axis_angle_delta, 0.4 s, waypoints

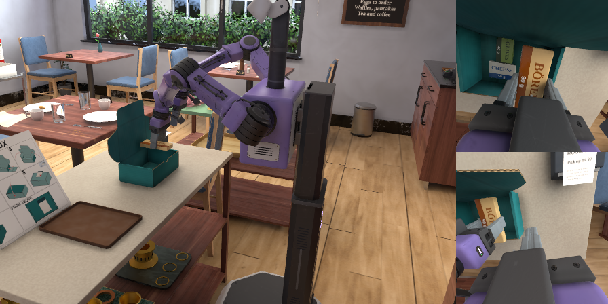R 533 -179 184, 21 8 -98, 4 -100 -7, 0. L 557 -56 123, 18 -1 -98, -3 -100 1, 54. Base. Camera -204 1408 722, 27 -89 -36, -95 -30 3

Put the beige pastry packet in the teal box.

right position: 0.0 0.0 0.0; gripper: 0.5
left position: 1.0 0.0 -3.2; gripper: 4.4
base: 0.0 0.0 0.0
